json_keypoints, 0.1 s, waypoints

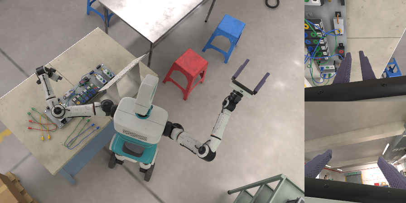R 382 -534 861, 74 -25 62, -13 -96 -23, 128. L 217 715 236, 41 -5 -91, 21 98 4, 22. Base. Camera -581 -115 1995, 44 5 -90, 31 -94 10
{"right": {"points": [293.7, -504.1, 786.1, 392.1, -463.2, 878.4, 372.6, -605.7, 843.7]}, "left": {"points": [168.5, 721.0, 345.8, 221.9, 736.1, 237.3, 213.0, 694.9, 235.4]}, "base": [0.0, 0.0, 0.000]}

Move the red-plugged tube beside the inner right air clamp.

{"right": {"points": [293.4, -504.1, 786.2, 391.9, -463.3, 878.4, 372.3, -605.8, 843.7]}, "left": {"points": [168.7, 721.6, 344.8, 222.4, 735.4, 236.3, 212.9, 694.4, 234.6]}, "base": [0.0, 0.0, 0.069]}
